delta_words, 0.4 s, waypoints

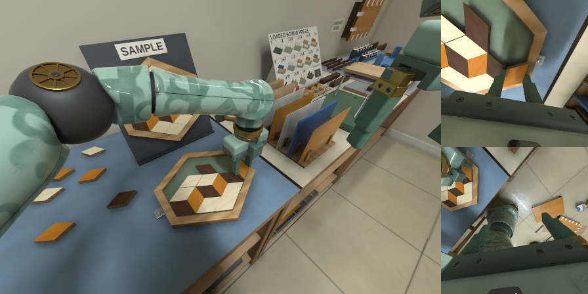R 239 141 174, 0 100 0, 100 0 7, 110. L 62 376 322, -1 100 0, 81 1 58, 37. Base. Camera 420, 0 68 73, 100 0 0

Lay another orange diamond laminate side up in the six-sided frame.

R right 0 L left 3 down 7 close 37 B500500500
